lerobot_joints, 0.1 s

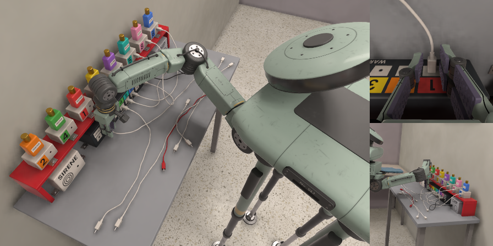R joints 9 110 -81 96 103 -93 65, 634 353 50, 14 6 -99, -41 91 0, 25. Torso joints 601. Base. Camera -11 537 894, 45 -40 -80, -67 -74 0
{"j1.pos": 9.0, "j2.pos": 109.9, "j3.pos": -80.6, "j4.pos": 95.7, "j5.pos": 102.6, "j6.pos": -93.1, "j7.pos": 64.7, "grip.pos": 21, "t1.pos": 600.9, "forward.pos": 0.0, "left.pos": 0.0, "turn_left.pos": 0.0}

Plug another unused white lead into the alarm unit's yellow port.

{"j1.pos": 9.1, "j2.pos": 110.2, "j3.pos": -80.0, "j4.pos": 95.6, "j5.pos": 103.0, "j6.pos": -93.6, "j7.pos": 64.7, "grip.pos": 21, "t1.pos": 601.0, "forward.pos": 0.0, "left.pos": 0.0, "turn_left.pos": 0.0}
